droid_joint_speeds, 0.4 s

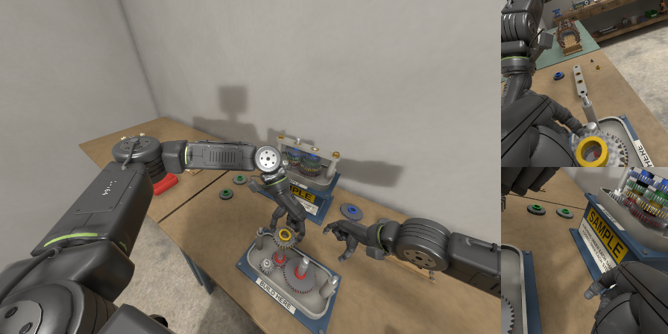R joints 93 56 -109 122 71 -35 46, 445 -92 108, -18 26 -95, 83 56 0, 44, tips 13 0 105, 13 79 105, 5 36 62, -8 34 56, -18 33 50. L joints 90 40 -93 107 126 -64 -29, 381 39 173, -39 2 -92, 7 100 0, 34, tips 14 -6 105, 13 -67 105, 5 -38 53, -9 -36 47, -18 -35 43. Torso joints 773. Base. Camera 134 33 576, 72 31 -62, 39 -92 0

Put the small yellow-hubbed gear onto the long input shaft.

[0.00, 0.00, 0.00, 0.00, 0.00, 0.00, 0.00, 0.44, 0.000, 0.000, 0.000, 0.000, 0.000, 0.000, 0.000, 0.000, 0.000, 0.000, 0.000, 0.000, 0.000, 0.000, 0.000, -0.05, -0.01, -0.02, -0.01, -0.04, 0.03, -0.03, 0.77, 0.000, 0.000, 0.000, 0.000, 0.000, 0.000, 0.000, 0.000, 0.000, 0.000, 0.000, 0.000, 0.000, 0.000, 0.000, 0.000, 0.000, 0.000, 0.000]
